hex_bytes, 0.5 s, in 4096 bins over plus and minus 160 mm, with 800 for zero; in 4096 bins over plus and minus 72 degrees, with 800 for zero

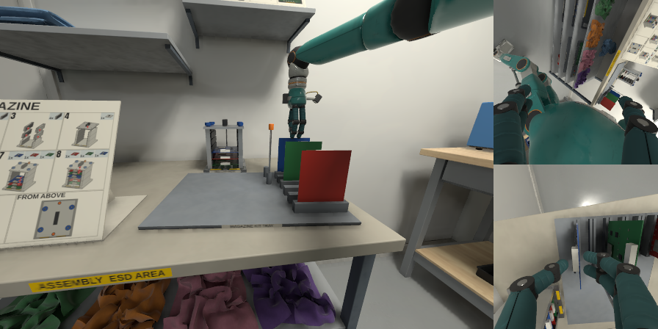R 169 57 595, 1 100 -2, 3 -2 -100, 22, tips 0 -20 145, 12 19 146, -12 19 146. L -242 144 -363, 21 58 79, -25 -75 62, 126, tips 0 75 145, 12 -74 147, -12 -74 147. Base. Head -46 16. Camera 229, 0 28 96, 100 0 0

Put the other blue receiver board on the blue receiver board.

809806882800800800DC180082B7FF8007D98018007CC801800800800800800800000800800800800800800800800800800800800800800
